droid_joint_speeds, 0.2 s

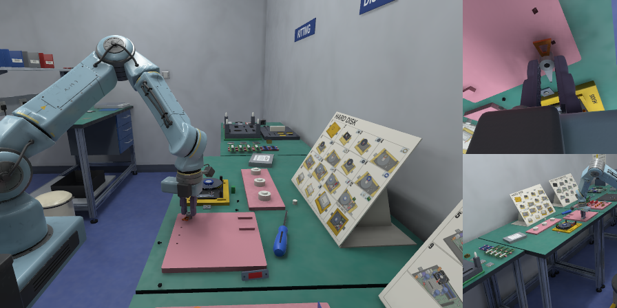R joints 33 51 -59 123 50 55 50, 168 -408 856, 0 0 -100, 33 95 0, 16. Torso joints 503. Base. Camera -508 -496 1219, 96 -3 -29, -3 -100 0

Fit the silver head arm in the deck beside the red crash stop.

[-0.07, -0.10, -0.10, -0.02, -0.19, 0.08, 0.10, 1.00, 0.000, 0.000, 0.000, 0.00]
